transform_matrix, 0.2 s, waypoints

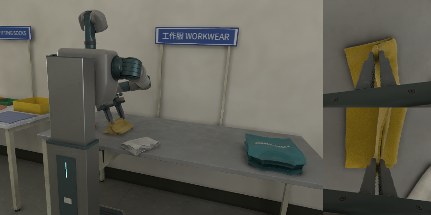R 394 58 877, -2 -40 -92, -4 -92 40, 7. L 569 50 876, -2 -40 -92, -3 -92 40, 10. Base. Camera -1044 -733 1375, 94 26 -22, 28 -96 5
right matrix: 0.999 -0.037 -0.017 0.394 -0.041 -0.917 -0.396 0.058 -0.001 0.397 -0.918 0.877; gripper: 0.007
left matrix: 0.999 -0.033 -0.015 0.569 -0.036 -0.917 -0.397 0.050 -0.001 0.397 -0.918 0.876; gripper: 0.010
base: 0.000 0.000 0.000

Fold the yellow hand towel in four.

right matrix: 0.999 -0.035 -0.021 0.395 -0.041 -0.888 -0.457 0.077 -0.003 0.458 -0.889 0.851; gripper: 0.006
left matrix: 1.000 -0.025 -0.015 0.570 -0.029 -0.889 -0.456 0.069 -0.002 0.456 -0.890 0.850; gripper: 0.006
base: 0.001 0.000 0.000
